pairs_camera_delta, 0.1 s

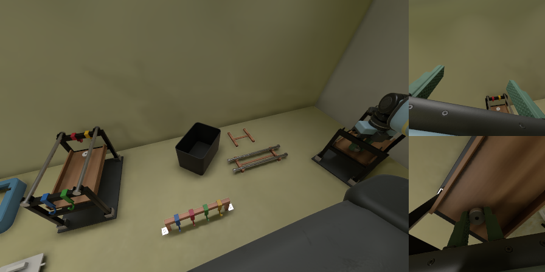R 632 48 671, 0 72 70, 99 8 -9, 26. L -488 -45 74, -23 -63 75, 91 13 39, 110. Base. Head -20 44. Camera 638, 0 -72 -70

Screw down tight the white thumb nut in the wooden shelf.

R: grip=+15 | L: position x=+0 y=+0 z=+0 | base forward=+0 left=+0 turn_left=+0.0
